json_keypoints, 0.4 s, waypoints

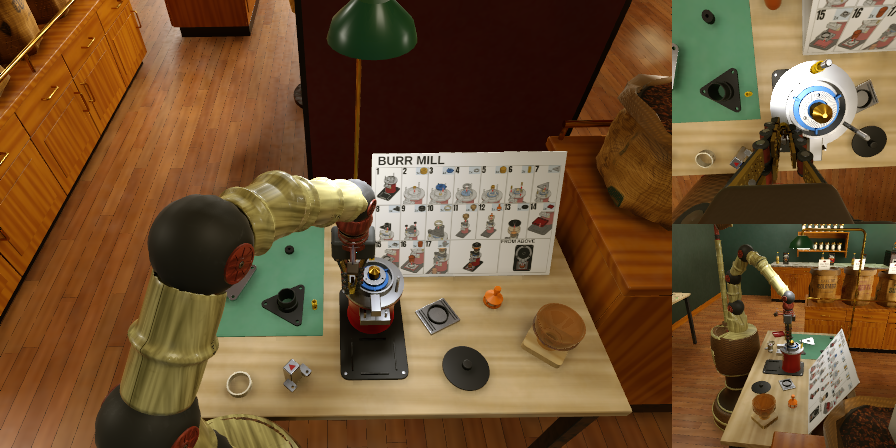R 289 -430 200, 0 -1 -100, -47 -88 1, 11. Base. Camera -230 -119 1084, 59 -31 -75, -47 -88 -1
{"arm": {"points": [288.7, -428.8, 320.0, 296.4, -416.0, 199.9, 281.8, -443.5, 200.0]}, "base": [0.0, 0.0, 0.000]}

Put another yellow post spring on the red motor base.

{"arm": {"points": [288.5, -429.3, 318.6, 298.9, -411.6, 198.5, 279.5, -448.1, 198.6]}}
